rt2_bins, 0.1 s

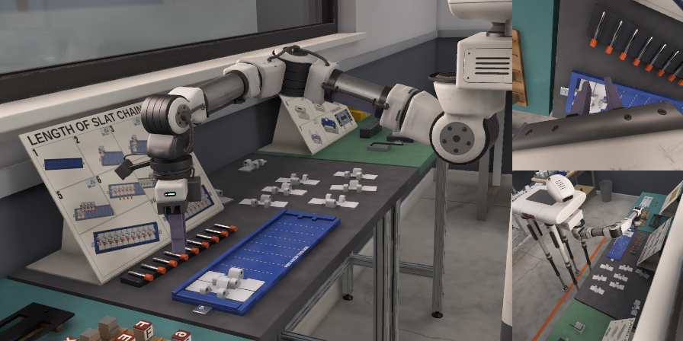R 635 373 79, -1 0 -100, 51 -86 0, 24. Base. Camera 39 1139 477, 48 -83 -28, -87 -48 -5

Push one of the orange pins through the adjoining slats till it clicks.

0 136 132 127 127 128 102 199 128 128 128
